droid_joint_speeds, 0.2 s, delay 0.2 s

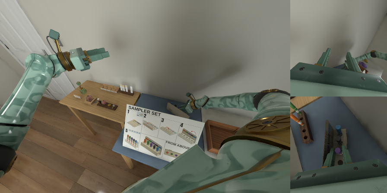R joints 30 74 -73 74 -32 22 -93, 410 -511 70, 56 28 -78, 44 -90 0, 22. L joints 67 10 -42 71 132 -60 142, 566 -84 537, 7 -100 3, -100 -7 5, 50. Torso joints 437. Base. Head -28 45. Camera 108 -38 697, 62 -33 -71, -47 -88 0

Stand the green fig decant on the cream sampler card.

[0.11, 0.38, -0.07, 0.41, -0.12, -0.03, 0.27, 0.80, 0.00, 0.00, 0.00, 0.00, 0.00, 0.00, 0.00, 0.54, 0.000, 0.000, 0.000, 0.00, 0.00, 0.00]
